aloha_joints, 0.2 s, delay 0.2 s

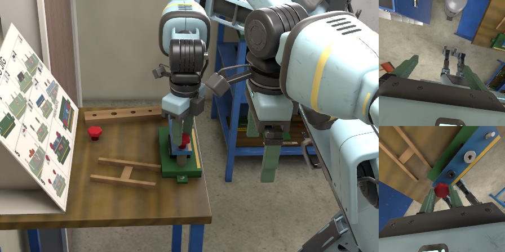R joints 125 41 -96 130 -86 86 125, 372 -144 106, 0 0 -100, -61 -80 0, 33. L joints 13 129 56 129 -38 90 -117, 285 230 335, 0 0 -100, 0 -100 0, 110. Torso joints 408. Base. Camera 486 960 876, -10 -83 -56, -100 9 5
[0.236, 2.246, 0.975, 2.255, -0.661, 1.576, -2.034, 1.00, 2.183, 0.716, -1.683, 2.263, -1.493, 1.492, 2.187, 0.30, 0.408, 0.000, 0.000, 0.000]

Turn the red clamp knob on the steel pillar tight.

[0.236, 2.245, 0.975, 2.255, -0.661, 1.576, -2.034, 1.00, 2.184, 0.716, -1.684, 2.263, -1.492, 1.492, 2.234, 0.42, 0.408, 0.000, 0.000, 0.000]
